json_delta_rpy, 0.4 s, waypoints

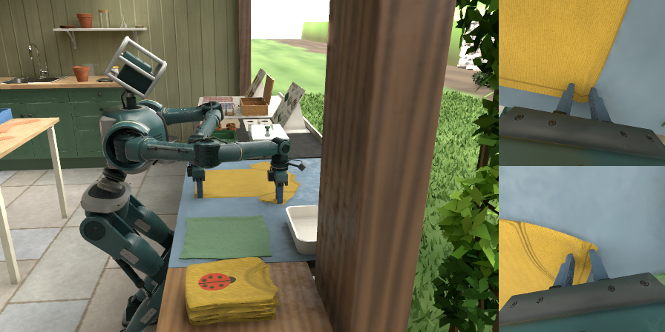R 595 -214 815, 0 0 -100, 0 -100 0, 28. L 290 -134 814, 1 1 -100, 1 -100 -1, 28. Base. Camera 372 -1655 1454, 7 94 -33, 100 -8 -1

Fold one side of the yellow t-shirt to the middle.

{"right": {"position": {"x": -0.2, "y": 3.4, "z": -2.9}, "rotation": {"roll": 0.5, "pitch": -0.1, "yaw": -0.5}, "grip": 0.19}, "left": {"position": {"x": 0.4, "y": 4.5, "z": -4.0}, "grip": 0.19}, "base": {"forward": -0.6, "left": 0.1, "turn_left": 0.0}}
